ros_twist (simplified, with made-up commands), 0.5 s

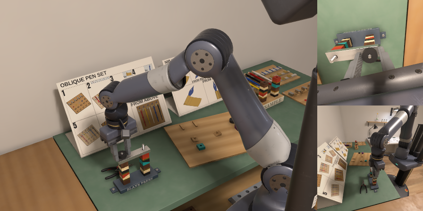R 517 217 140, 0 -1 -100, -1 100 -1, 37. Base. Camera -283 668 876, 68 -52 -52, -63 -78 -4

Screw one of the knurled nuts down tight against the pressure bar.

twist: {linear: {x: 0.001, y: 0.000, z: 0.001}, angular: {x: -0.01, y: 0.01, z: 0.04}}
gripper: {position: 0.000}
cmd_vel: {linear: {x: 0.000, y: 0.000}, angular: {z: 0.000}}
